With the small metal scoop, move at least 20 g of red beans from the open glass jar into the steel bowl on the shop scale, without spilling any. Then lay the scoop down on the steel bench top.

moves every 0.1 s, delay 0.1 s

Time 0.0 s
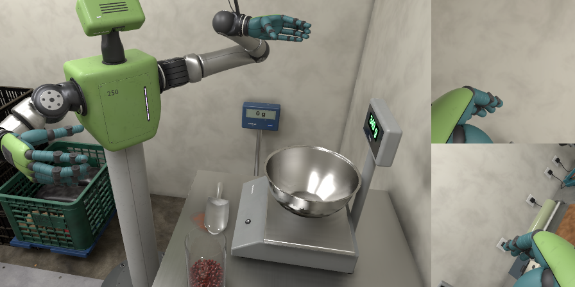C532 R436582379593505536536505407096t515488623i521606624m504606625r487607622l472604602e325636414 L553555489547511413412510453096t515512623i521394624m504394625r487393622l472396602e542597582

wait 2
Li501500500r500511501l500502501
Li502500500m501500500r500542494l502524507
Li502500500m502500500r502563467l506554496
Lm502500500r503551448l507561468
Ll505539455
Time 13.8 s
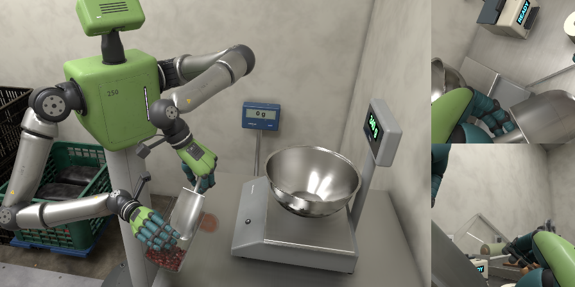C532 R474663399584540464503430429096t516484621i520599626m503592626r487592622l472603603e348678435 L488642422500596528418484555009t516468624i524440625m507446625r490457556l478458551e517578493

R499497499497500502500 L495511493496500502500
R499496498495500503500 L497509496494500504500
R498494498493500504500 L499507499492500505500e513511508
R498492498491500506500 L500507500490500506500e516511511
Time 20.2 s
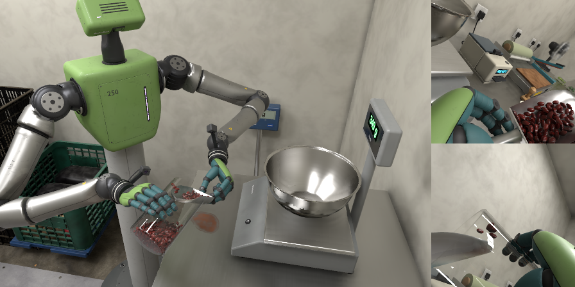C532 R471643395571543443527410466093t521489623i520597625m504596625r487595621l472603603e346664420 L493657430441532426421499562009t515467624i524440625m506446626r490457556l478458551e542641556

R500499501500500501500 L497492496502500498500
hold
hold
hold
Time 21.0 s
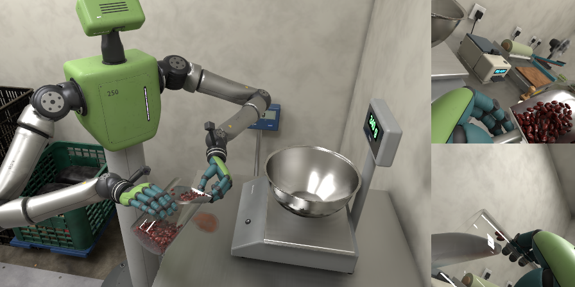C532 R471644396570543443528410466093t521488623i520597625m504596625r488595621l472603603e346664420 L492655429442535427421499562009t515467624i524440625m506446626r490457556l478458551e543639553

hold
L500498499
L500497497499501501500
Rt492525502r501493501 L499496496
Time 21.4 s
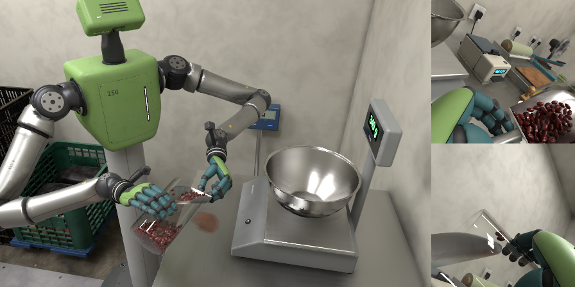C532 R471644396570543443528410466093t521488623i520597625m504596625r488595621l472603603e346664420 L492654429441534427422499562009t515467624i524440625m506446626r490457556l478458551e543639553

L499497497
hold
hold
Rr500494500 L500499500
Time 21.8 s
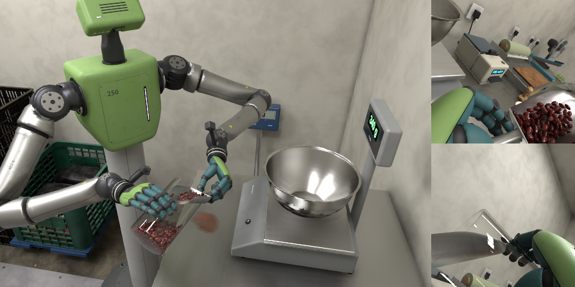C532 R471643396570543443528410466093t521488623i520597625m504596625r488595622l472603603e346664420 L492654428441534427422499563009t515467624i524440625m505446626r490457556l478458551e543638552

Lt504486495
hold
hold
hold
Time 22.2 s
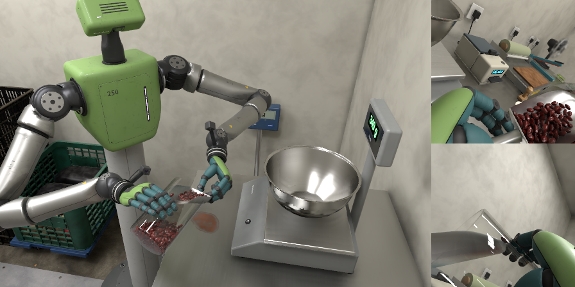C532 R471643396570543443528410466093t521489623i520597625m504596625r487595622l472603603e346664420 L492654428441534427422499563009t515467624i524440625m505446626r490457556l478458551e543638552

hold
hold
hold
hold
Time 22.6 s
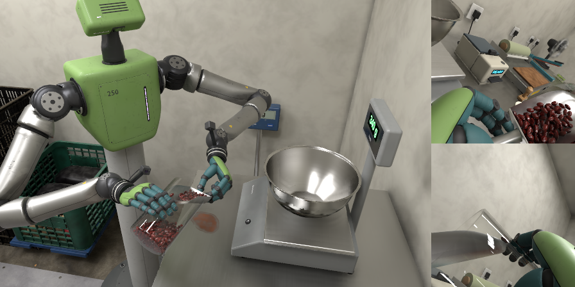C532 R471643396570543443528410466093t521489623i520597625m504596625r487595622l472603603e346664420 L492654428441534427422499563009t515467624i524440625m505446626r490457556l478458551e543638552

hold
Rt491524502i500476501r501494501
hold
hold
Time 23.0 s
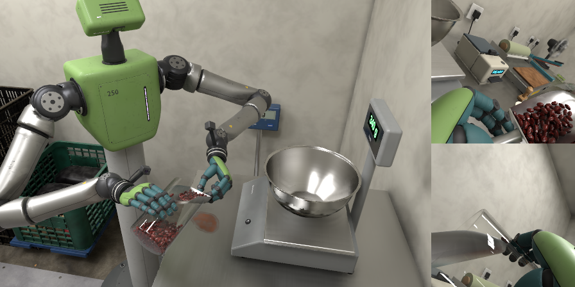C532 R471644396570543443528410466093t520488623i520597625m504596625r488595622l472603603e346664420 L492654428441534427422499563009t515467624i524440625m505446626r490457556l478458551e543638552

R500503501501500499500 L501500503503500498500
R500509502504500498500 L503501506508500494500
R500512502506500497500 L505501508510501493500
R500511501506500496500e498505506 L506502509510501493500
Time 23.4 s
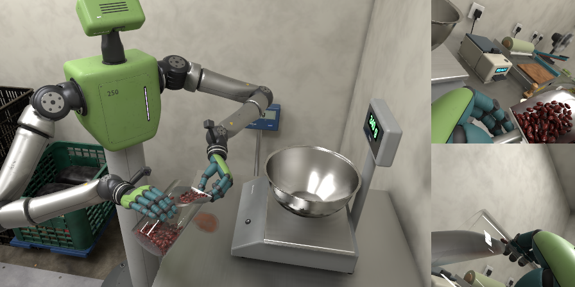C532 R471646396571544445526411463093t520488623i520597625m504596626r488596622l472603603e346666421 L493654429442540429422499563009t515467624i524440625m505446626r490457556l478458551e544635551

R500510501505500496500 L506502510509500494500
R500510502505500497500 L506501510509500494500
R500510502505500497500 L506501510508500494500
R500510501505500497500 L507501510507500495500
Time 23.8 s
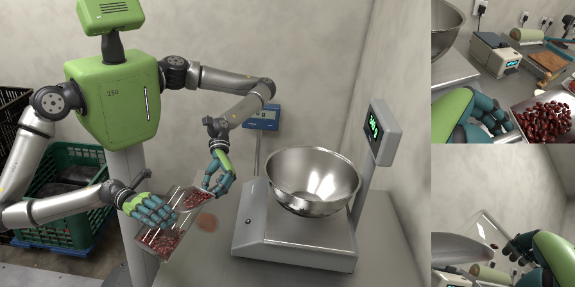C532 R471651397574544449521413456093t520488623i520597625m504596626r488596622l472603603e346669424 L496655433446555436422497563009t516467624i524440625m505446626r490457556l478458551e547626552

R501509501506500497500 L507500510507500496500
R501508502506500496500 L507500511506500496500
R501507502505500496500 L507501512505500497500
R500508502505500497500t494523502r501495500 L508501513504500497500
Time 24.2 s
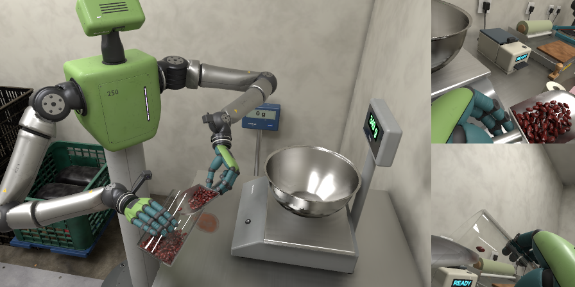C532 R472656397577544453516416447093t519489623i520597625m504596626r488596622l472603603e347672428 L499656438451566443422496562009t516467624i524440625m505446626r490457556l478458551e547621554

R500508502505500497500 L509501513503500498500
R501507502505500497500 L509502513503501498500e500491514
R501507502505500497500e501503504 L509502514
R501506502504500497500e500503503 L510501514501500499500
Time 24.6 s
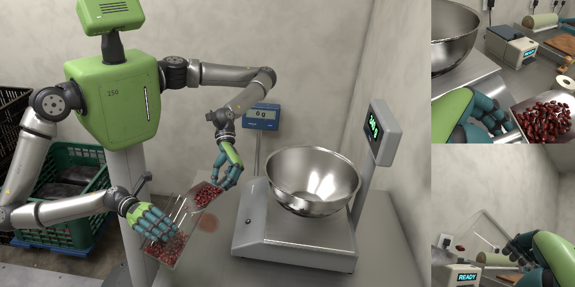C532 R472660398579544457512420441093t519489623i520597625m504596626r488596622l472603603e347675431 L503657444453570447422496562009t516467624i524440625m505446626r490457556l478458551e548618559

R501505502504500497500r500494501 L509501514
R501505502505500497500 L509500514501500500500
R500505502505500497500 L508501513t502486496
R501504502504500497500 L508500512
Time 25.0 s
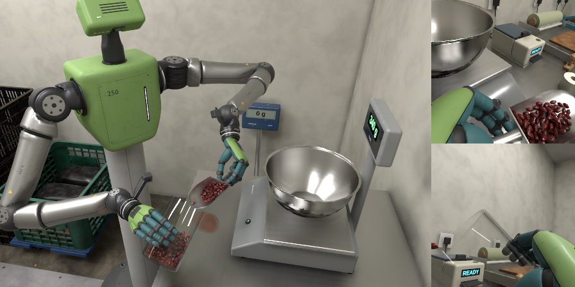C532 R473663399581543460508424435093t519489623i520597625m504596626r487596622l472603603e347677433 L507658450454572448422495562009t516467624i524440625m505446626r490457556l478458551e547616567

R503502500504501496500 L508495510
R505501498505503495500t495523502 L508488507499499500500
R507501495507506493500 L510479506499498500500
R510502493509508491500e523514513 L514472507500497500500
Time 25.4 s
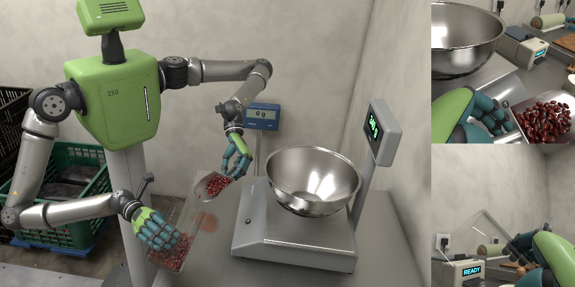C532 R474664398583540460500429429093t519489623i520597625m504596626r487596622l472603603e350680436 L511655454454571447421495561009t515467624i524440625m505446626r490457556l478458551e546614574

R511501492509508490500t497530503i500472500m500472497r500496500e525514514 L520467510500496500500
R512501492510508489500t497536502i500471499e527514515 L524462511500495500500
R512502493510508489500e528512516 L527462513500494500500
R512502492510509489500e529511516 L529462513500494500500
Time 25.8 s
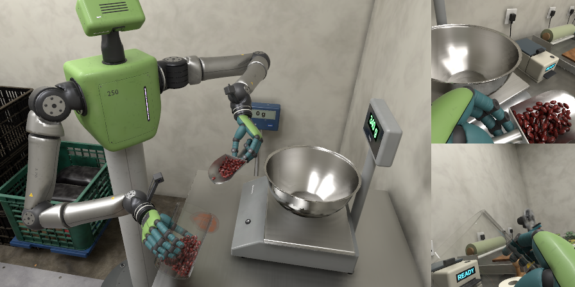C532 R480665395583533456481442421092t519489623i520597624m503596626r487596622l472603603e360686442 L520640458458571444417495556009t515467624i524440625m505446626r490457556l478458551e544609581

R512501491510509489500e530509515 L532464514500494500500
R512501492510508489500e530507514 L533466514500493500500
R512501492510508489500e529505513 L536470514501493500500
R512502492510509489500e528501507 L537473514500493500500
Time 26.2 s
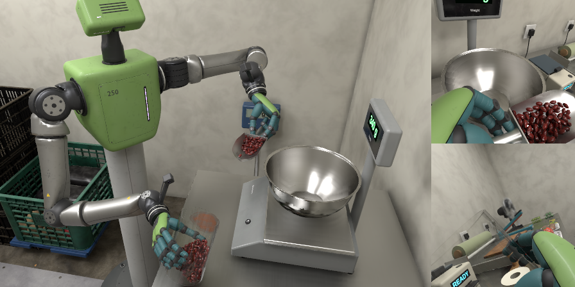C532 R485666391582526450462459417093t519489623i520597624m503596626r487596622l472603603e373690449 L534625464464572440412495547009t515467624i524440625m505446626r490457556l478458551e541606588

R513502492510509489500e527498500 L541478514500492500500
R512501493510508489500e526497501 L543485514500491500500
R512503493510508489500e526498506 L543496513500491500500
R511507493509508490500 L543507512500491500500
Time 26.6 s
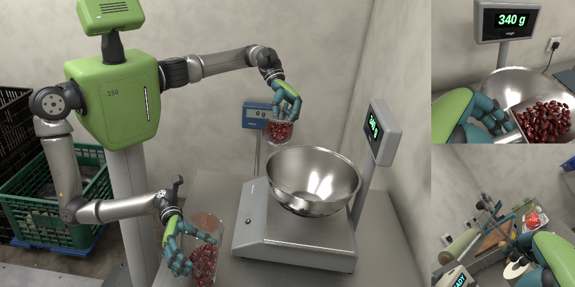C532 R490667387579520442446480418093t519489623i520597624m503596626r487596622l472603603e385690451 L553616470471572437407495536009t515467624i524440625m505446626r490457556l478458551e539605592

R509512494507506492500 L539516509500492500500
R505515496504503496500 L532520507500493500500
R501513499502501498500 L523515505500495499500
R500510500 L518508505500496499500
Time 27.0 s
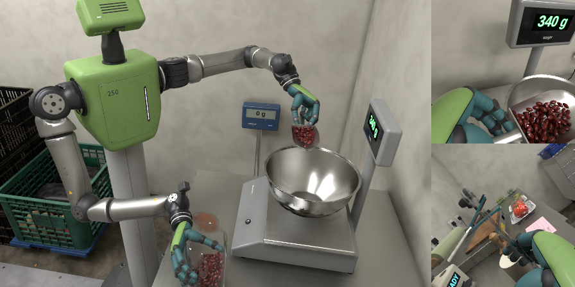C532 R493673384577518438438492422093t519489623i520597624m503596626r487596622l472603603e393689454 L569624474478572435404494526009t515467624i524440625m505446626r490457556l478458551e538606594

R500505500500500500500 L511502504
hold
Lt501486495m501505497
L500500500
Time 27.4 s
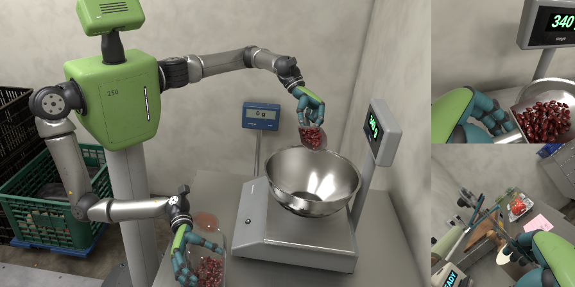C532 R493674384577517438438493422092t520489623i520597624m503596626r487596622l472603603e393690455 L573625475480573434403495523009t515467624i524440625m506446626r490457556l478458551e537607595

hold
hold
hold
hold
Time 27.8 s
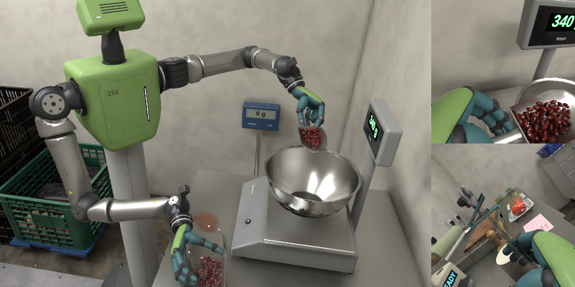C532 R493674384577517438438493422092t520489623i520597624m503596626r487596622l472603603e393690455 L573625475481573434403495523009t515467624i524440625m507446626r490457556l478458551e537607595

hold
hold
hold
hold
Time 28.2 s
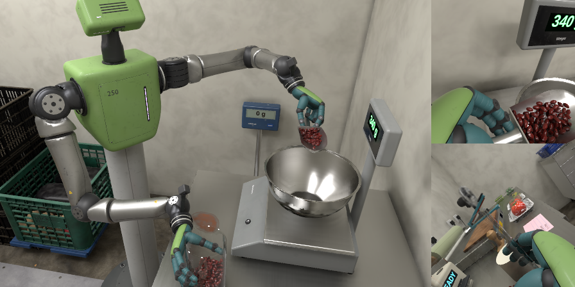C532 R493674384577517438438493422092t520489623i520597624m503596626r487596622l472603603e393690455 L573625475481573434403495523009t515467624i524440625m507446626r490457556l478458551e537607595

R500499500t495535502r501495500
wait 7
Rt496534503i501475501m501475498r501494501 L500499500
R500500500t497516503i501486502m501487500r500497500 L499497499504500498500
Rt501500500i500500501m500499500r500501500 L499494496508500496500
Rt500499500i500501500m500501500l500501499 L499490493513500493500
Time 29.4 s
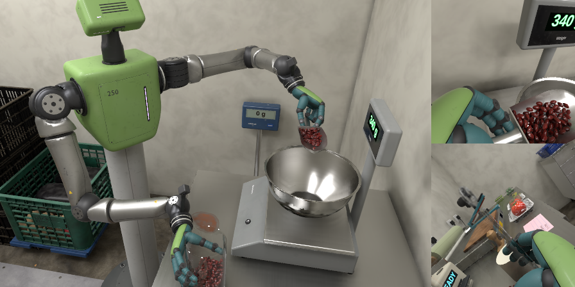C532 R493674384577517438438493422094t520488623i520598624m503596626r487596621l472603603e393690455 L573624475481575436403496523009t515467624i524440625m507446626r490457556l478458551e538607594

Rt500499500m500501500r500502500l500502498 L499488492517500491500
Rt500499500i500499500m500501500r500502500l500503498 L498488490519500488500
Rt500499500i500501500m500502500r500503500l500504497 L498489489519501484500t502486496m499504498
Rt498497499i500504501m500509500r500507500l500509494 L497491489516502481500
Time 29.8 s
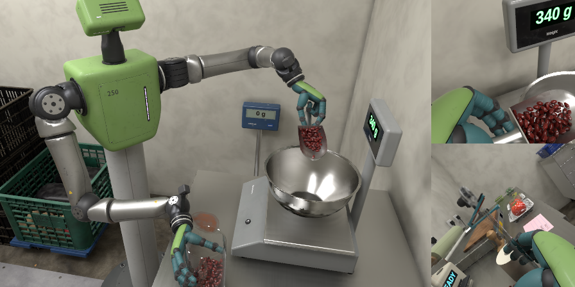C532 R493674384577517438438493422096t520484622i519601624m503599626r487599621l472605601e393690455 L572621472492589455403503523009t515467624i524440625m507446626r490457556l478458551e543603582

Rt496493496i501514496m501514496r500514497l500512490 L497494489512504479500
Rt495488492i502517492m501517492r501516493l498515487 L497496490508506477500e503495488
Rt496485488i502519487m501513491r501516490l498510490 L497498491505507477500e501497495
Rt496492493i502517487m500510492r501510493 L497499492504507477500
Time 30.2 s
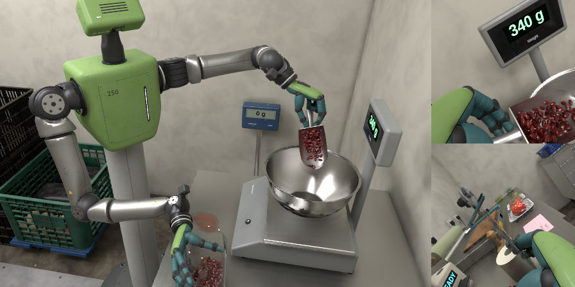C532 R493674384577517438438493422096t517476618i520613621m504613622r487612618l472617593e393690455 L572618468520594473409527531009t515467624i524440625m506446626r490457556l478458551e545600573

R499500501t500498498i500506494m500507495r500508495l499504495 L498500493503508477500
R492500506t501501501i500499499l500502497 L498500494501509477500
R484499514l500501499 L498499495500510477500
R473497522i500498501l500500499 L498500496499510477500
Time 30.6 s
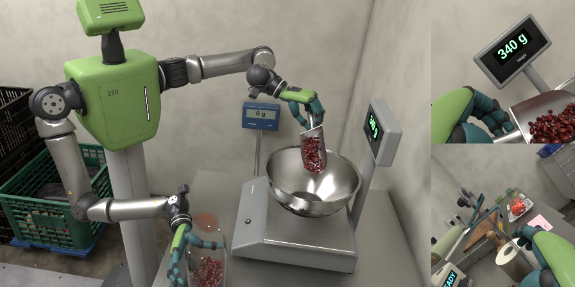C532 R492674386577517438438493422096t515469612i521626611m504624614r488624610l470623586e392690456 L573617465548583474428555542009t515467624i524440625m506446626r490457556l478458551e546602573

R465494528500500499500l500499501e466510515 L498501496498511477500
R461487530498496497500l501498503e456507511 L497501497498511478500
R462480526497492495500t500501500l501498503e451504505 L497501497498511478500
R474475515496487493500e455498493 L497501499497510478500
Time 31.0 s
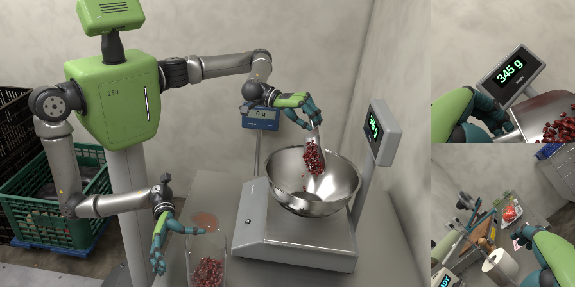C532 R478671397578516440440493420096t515469612i521624612m504624614r488625610l470622586e377694462 L572617463569563464459575551009t515468624i524441625m506446626r490457556l478458551e544606578

R487473505495483492500e461492481 L497501499497510478500
R492472500495481491500e464488475 L497501499496511477500
R494472500495481490500e466485473 L497501499496511478500
R494471500495481491500e469485477 L497502500497511479500
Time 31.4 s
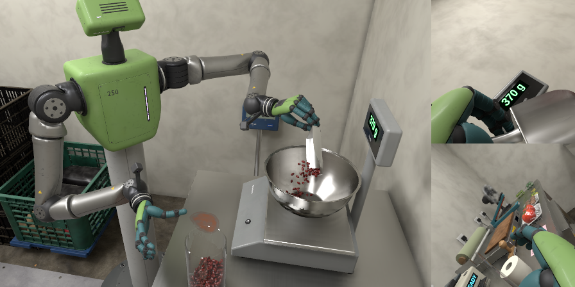C532 R470659401591503459459494409096t515470612i521624612m504624614r488625610l471621589e359691455 L571617462579536450494585552009t515467624i524441625m506446626r490457556l478458551e543610584

R494472499495481491500e475489488 L498502500497510480500
R495473499495481491500e481493496 L498502500497508484500
R496475499495480492500e486494497 L498501500498506489500
R498478498497480492500e490494495
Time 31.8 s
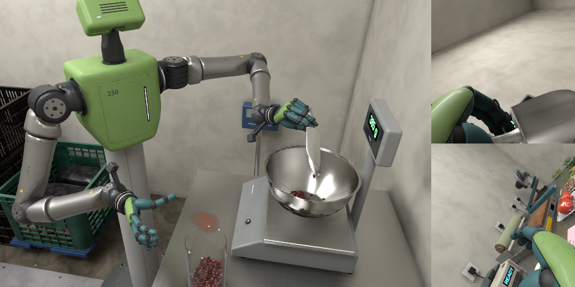C532 R469648402598489483482491402096t515470612i521624612m504624614r488625610l471621589e348686449 L570617462578513439523585548009t515467624i524441625m506446626r490457556l478458551e541612586

R500484498499480492500e494494491 L500499500500501498500
R504490499501480492500e498494488
R506495499502481493500e500493485 Lt504486495i499506498m499505497
R505495499502482493500
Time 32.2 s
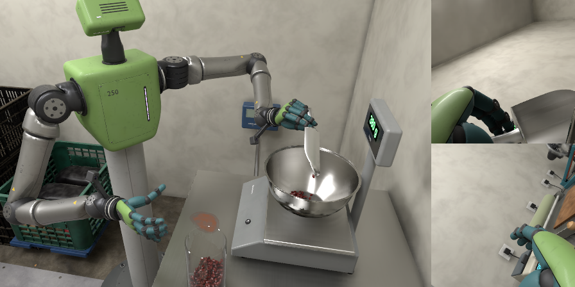C532 R469639403595476518515488402096t515470612i521624612m504624614r488625610l471621589e345683445 L570617461576507436531583546009t515467624i524441625m506446626r490457556l478458551e541612587

R504493499501484494500
R503493499500488495500
R501494500500492496500
R500497500500496498500
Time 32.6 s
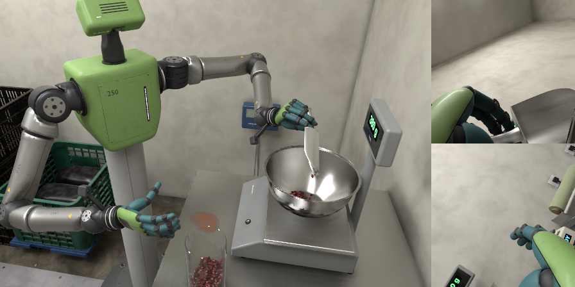C532 R470636403587467537535488407096t515470612i521624612m504624614r488625610l471621589e346680438 L570617461576507436531583546008t516467624i524440625m506446625r490457556l478458551e541612587

Re498496495
hold
hold
Lt501487496i498508498m500504498
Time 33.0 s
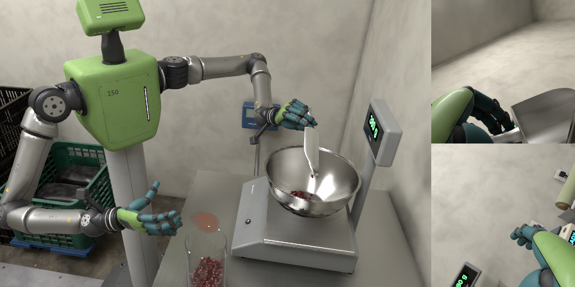C532 R470635403584465542540486409096t515470612i521624612m504624614r488625610l471621589e346678436 L570617461576507436531583546008t516467624i524440625m506446625r490457556l478458551e541612587

L499500500500500501500
L496497500499498505500
L491494500499497510500
L485491500500495516500
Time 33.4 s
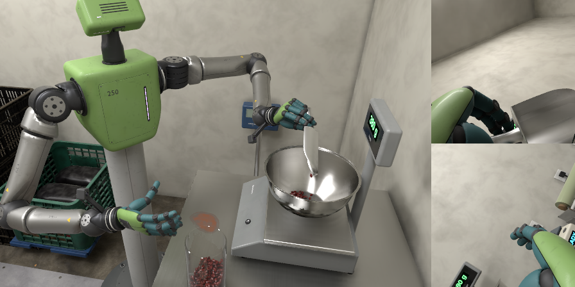C532 R471635403584465542540487409096t515470612i521624612m504624614r488625610l471621589e346678436 L569616461577510437526585546008t516467624i523441625m506446625r490457556l478458551e541612587

L481488502500493521500
L477487501501491525500
L475487501502491528500
L474487501502490530500e508484478
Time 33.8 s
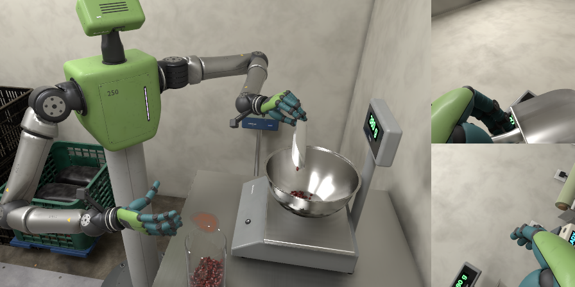C532 R471635403584465542540487409096t515470612i521624612m504624614r488625610l471621589e346678436 L560612462575536445492588547008t516467624i523441625m506446625r490457556l478458551e542610584

L475489502502490529500e508481473
L473493501502490530500e508481470
L472499501502491529500e506483469
L470505501503491530500
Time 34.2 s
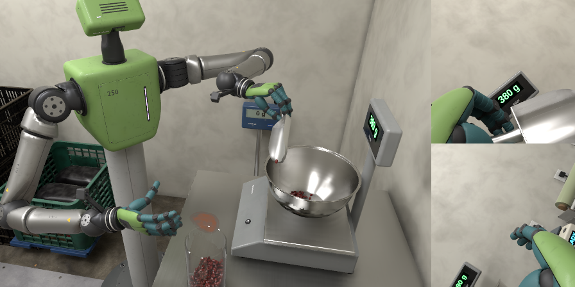C532 R471635403584465542540487409096t515470612i521624612m504624614r488625610l471621589e346678436 L548609463559568456448573544008t515467624i523441625m506446625r490457556l478458551e545603574

L469513500503492530500
L468522499503492529500
L466530499503492530500
L464538499502492529500e502505478
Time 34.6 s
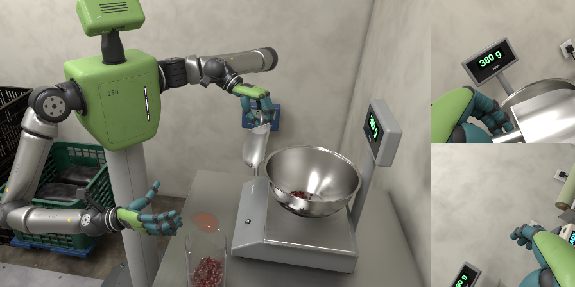C532 R470635403584465542540487409096t515470612i521624612m504624614r488625610l471621589e346678436 L533617463528589464417541539008t515467624i523441625m506446625r490457556l478458551e547599561

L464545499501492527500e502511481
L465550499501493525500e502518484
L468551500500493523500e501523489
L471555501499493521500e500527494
